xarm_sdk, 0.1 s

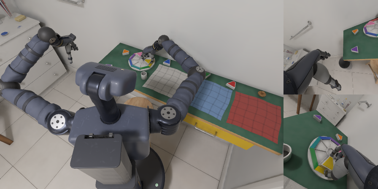R 654 -153 864, 1 3 -100, 52 85 3, 34, tips 15 14 124, 15 80 126, 6 44 64, -10 42 57, -22 41 51. L 500 286 1063, 0 0 -100, -100 0 0, 96, tips 15 12 123, 21 -106 124, 4 -106 125, -13 -107 122, -28 -104 102. Base. Camera -246 -140 1643, 60 3 -80, -1 -100 -5
right.set_servo_cartesian([653.7, -152.8, 864.1, 178.1, -0.3, 148.8])
right.set_gripper_position(299)
right.move_thumb(15.1, 13.6, 123.8)
right.move_index(15.4, 80.4, 125.6)
right.move_middle(6.2, 44.1, 63.5)
right.move_ring(-10.3, 41.8, 56.8)
right.move_little(-21.8, 41.4, 51.4)
left.set_servo_cartesian([500.1, 286.5, 1063.1, 180.0, 0.0, -90.0])
left.set_gripper_position(850)
left.move_thumb(15.1, 12.0, 123.1)
left.move_index(21.1, -105.7, 124.2)
left.move_middle(4.0, -106.2, 125.3)
left.move_ring(-12.5, -106.9, 121.6)
left.move_little(-28.1, -104.4, 102.2)
base.move(0.0, 0.0, 0.0)

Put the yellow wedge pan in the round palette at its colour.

right.set_servo_cartesian([653.8, -152.8, 863.1, 178.0, -0.3, 148.8])
right.set_gripper_position(390)
right.move_thumb(15.1, 4.6, 124.8)
right.move_index(15.4, 84.4, 125.6)
right.move_middle(6.2, 43.5, 68.7)
right.move_ring(-10.3, 41.1, 60.3)
right.move_little(-21.7, 39.7, 55.2)
left.set_servo_cartesian([500.3, 286.4, 1063.0, 180.0, 0.0, -90.0])
